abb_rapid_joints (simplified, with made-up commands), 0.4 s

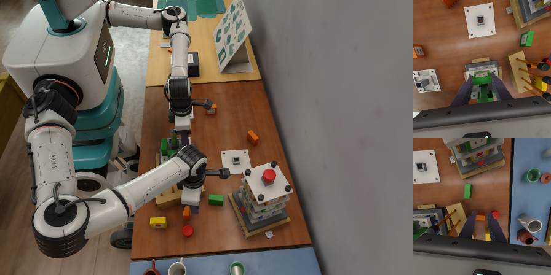R joints 106 74 -123 116 -94 72 -126, 380 -360 116, 0 0 -100, -21 -98 0, 33. L joints 87 -8 -97 85 -93 83 92, 359 -120 137, 0 0 -100, -1 -100 0, 51. Torso joints 386. Base. Camera 391 -721 931, 5 61 -79, 100 -9 -1
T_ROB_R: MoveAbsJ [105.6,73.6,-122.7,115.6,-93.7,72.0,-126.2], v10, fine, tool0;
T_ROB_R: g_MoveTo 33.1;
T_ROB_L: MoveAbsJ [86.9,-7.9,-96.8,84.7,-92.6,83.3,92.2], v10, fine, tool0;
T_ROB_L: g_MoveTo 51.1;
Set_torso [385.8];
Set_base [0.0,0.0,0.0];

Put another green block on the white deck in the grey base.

T_ROB_R: MoveAbsJ [104.7,73.3,-122.9,115.5,-94.4,71.0,-125.9], v20, fine, tool0;
T_ROB_L: g_MoveTo 46.2;
Set_base [0.1,0.0,0.0];
